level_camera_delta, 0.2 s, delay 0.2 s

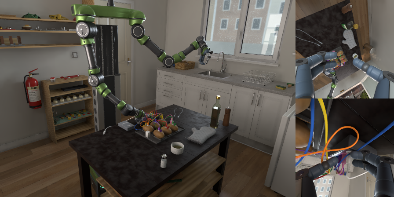R -18 739 1600, 30 70 65, -95 23 19, 27, tips 0 -23 130, 12 20 128, -12 23 131. L 501 256 1715, -1 93 -36, 29 -34 -90, 34, tips 0 27 129, 12 -25 131, -12 -25 131. Base. Camera 1549, 1 32 95, 100 -2 0

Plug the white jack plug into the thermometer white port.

R479456471500500499513t500496500i500512503m500502500 L499500500500500500501t500500500i500500500m500500500 B500500500
